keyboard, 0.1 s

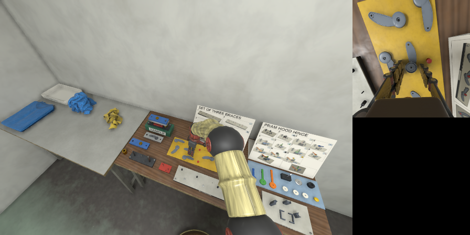R 126 944 519, 0 100 0, 51 0 86, 44. Base. Camera 975, 0 74 68, 100 0 0

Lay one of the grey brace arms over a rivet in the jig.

> x40
